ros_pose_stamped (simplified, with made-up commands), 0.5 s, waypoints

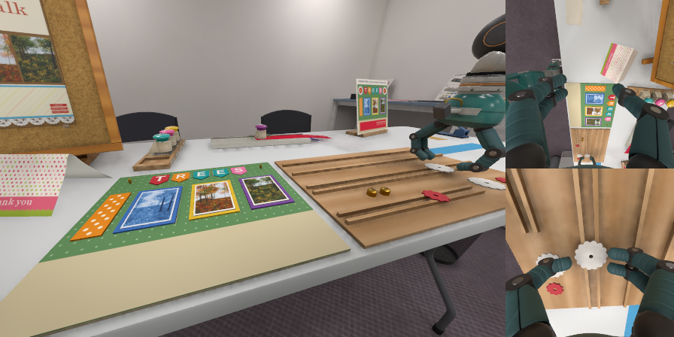R 418 -523 782, 1 1 -100, 100 1 1, 47, tips 0 -33 130, 12 31 130, -12 31 130. L 399 294 1045, 1 0 -100, 100 0 1, 67, tips 0 43 146, 12 -41 146, -12 -41 146. Base. Head -14 24. Camera 183 -23 929, 89 -23 -41, -25 -97 0
right_pose: {position: {x: 0.4182, y: -0.5226, z: 0.7823}, orientation: {x: 0.704, y: 0.710, z: 0.005, w: 0.001}}
right_gripper: {position: 0.0467}
right_thumb: {thumb_x: 0.0000, thumb_y: -0.0326, thumb_z: 0.1298}
right_index: {index_x: 0.0115, index_y: 0.0313, index_z: 0.1304}
right_middle: {middle_x: -0.0115, middle_y: 0.0312, middle_z: 0.1303}
left_pose: {position: {x: 0.3987, y: 0.2945, z: 1.0447}, orientation: {x: 0.708, y: 0.706, z: 0.002, w: 0.001}}
left_gripper: {position: 0.0670}
left_thumb: {thumb_x: 0.0000, thumb_y: 0.0427, thumb_z: 0.1457}
left_index: {index_x: 0.0115, index_y: -0.0413, index_z: 0.1463}
left_middle: {middle_x: -0.0115, middle_y: -0.0413, middle_z: 0.1464}
base: {forward: 0.0000, left: 0.0000, turn_left: 0.000}
head: {pan: -0.250, tilt: 0.419}

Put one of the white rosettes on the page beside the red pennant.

right_pose: {position: {x: 0.4192, y: -0.5228, z: 0.7715}, orientation: {x: 0.704, y: 0.710, z: 0.005, w: 0.001}}
right_thumb: {thumb_x: 0.0000, thumb_y: -0.0326, thumb_z: 0.1304}
right_index: {index_x: 0.0115, index_y: 0.0313, index_z: 0.1300}
right_middle: {middle_x: -0.0115, middle_y: 0.0312, middle_z: 0.1300}
left_gripper: {position: 0.0675}
left_thumb: {thumb_x: 0.0000, thumb_y: 0.0431, thumb_z: 0.1456}
left_index: {index_x: 0.0115, index_y: -0.0417, index_z: 0.1463}
left_middle: {middle_x: -0.0115, middle_y: -0.0416, middle_z: 0.1464}
